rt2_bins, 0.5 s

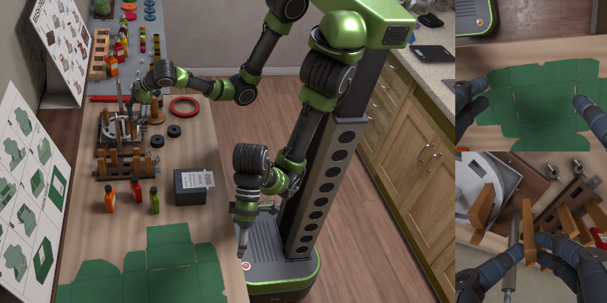R 633 -99 168, 32 27 -91, -65 76 -1, 8, tips 0 -14 145, 12 11 146, -12 12 147. L 341 510 263, 0 0 -100, 17 98 0, 90, tips 0 54 145, 12 -53 147, -12 -53 147. Base. Camera 550 1103 1170, -17 -70 -69, -98 15 9

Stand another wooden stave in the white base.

0 134 72 119 130 134 211 255 128 128 128 128 128 128 128 128 128 128 128 128 128 128 128 73 128 128 128 128 128 128 128 128 128 128 128 128
